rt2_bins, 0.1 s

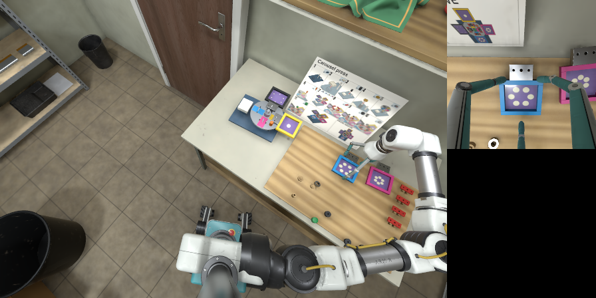R 512 -575 38, 0 0 -100, -83 -55 0, 113, tips 0 -46 200, 41 23 200, -83 48 199. Base. Camera 133 -3 959, 36 6 -93, 16 -99 -1

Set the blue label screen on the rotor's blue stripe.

0 129 128 128 128 128 128 89 128 128 128 128 128 128 128 128 128 128 128 128
